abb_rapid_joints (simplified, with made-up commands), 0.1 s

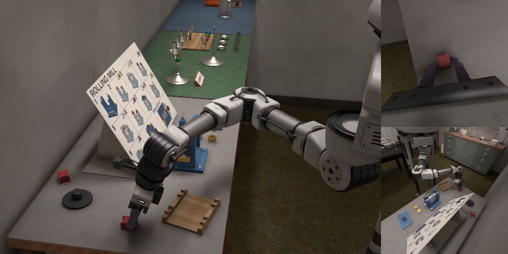R joints 38 90 -87 118 -106 83 61, 716 177 33, 32 11 -94, 32 -95 0, 43. Torso joints 605. Base. Camera 227 910 788, 36 -79 -49, -91 -42 1
MoveAbsJ [38.2,89.5,-87.0,117.8,-106.5,83.1,61.4], v10, fine, tool0;
g_MoveTo 43.0;
Set_torso [604.8];
Set_base [0.0,0.0,0.0];

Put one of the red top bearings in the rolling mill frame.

MoveAbsJ [38.2,89.5,-87.1,117.8,-106.5,83.0,61.4], v10, fine, tool0;
g_MoveTo 3.0;
Set_base [0.1,-0.1,0.0];
